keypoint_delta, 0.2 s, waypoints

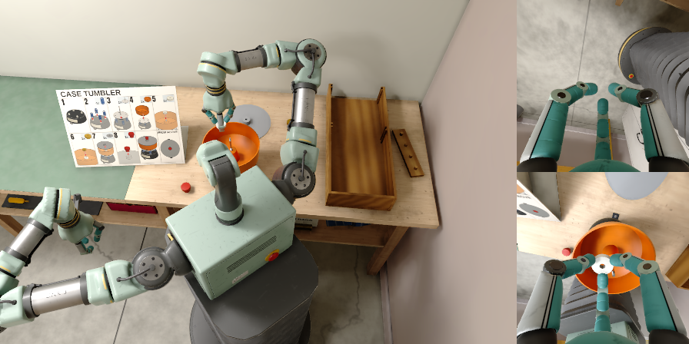R -141 985 861, -1 100 1, 93 1 -37, 27, tips 0 -21 146, 18 10 146, -19 11 146. L -528 1097 486, 0 100 0, 77 1 64, 20, tips 0 18 147, 15 -9 147, -15 -9 146. Base. Camera 1238, -1 83 56, 100 2 0

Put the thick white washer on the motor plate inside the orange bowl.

R522495468516500493489499503t500509497i489494495m512493494 L500500500503500503496500498i500500500m500500500 B500500500
